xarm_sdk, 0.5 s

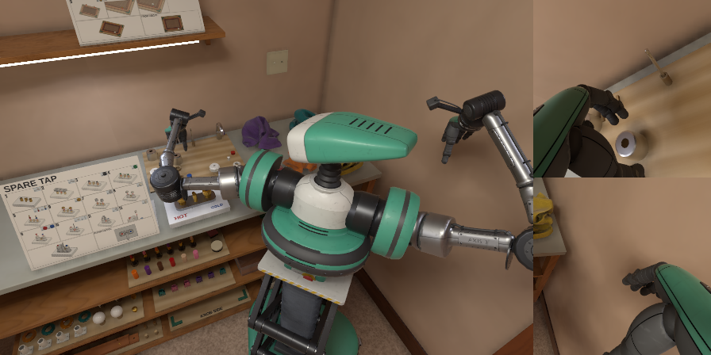R 300 -282 387, 0 0 -100, 100 0 0, 96, tips 15 -12 123, 21 106 124, 4 106 125, -13 107 122, -28 104 102. L 273 723 114, 0 -1 -100, -50 -87 1, 59, tips 15 -10 125, 24 -84 126, 6 -84 125, -10 -40 66, -21 -39 60. Base. Camera -602 -126 920, 68 33 -66, 44 -90 0
right.set_servo_cartesian([300.3, -282.2, 387.1, 180.0, 0.1, 90.0])
right.set_gripper_position(850)
right.move_thumb(15.0, -12.1, 123.1)
right.move_index(21.1, 105.7, 124.2)
right.move_middle(4.0, 106.3, 125.3)
right.move_ring(-12.5, 106.7, 121.6)
right.move_little(-28.2, 104.4, 102.2)
left.set_servo_cartesian([273.4, 723.3, 114.3, 179.3, -0.2, -29.7])
left.set_gripper_position(520)
left.move_thumb(15.2, -10.0, 124.8)
left.move_index(23.9, -83.6, 125.5)
left.move_middle(6.2, -83.8, 125.4)
left.move_ring(-9.8, -40.0, 66.1)
left.move_little(-21.5, -38.7, 59.7)
base.move(0.0, 0.0, 0.0)

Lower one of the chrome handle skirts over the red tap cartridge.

right.set_servo_cartesian([300.7, -282.2, 387.0, 180.0, 0.1, 90.0])
right.move_thumb(14.9, -12.0, 123.1)
left.set_servo_cartesian([240.4, 840.0, 91.7, 179.9, 0.2, 0.6])
left.set_gripper_position(522)
left.move_thumb(15.3, -9.9, 124.8)
left.move_index(23.9, -83.8, 125.5)
left.move_middle(6.1, -84.3, 125.4)
left.move_ring(-9.9, -40.0, 66.2)
left.move_little(-21.3, -38.6, 59.7)
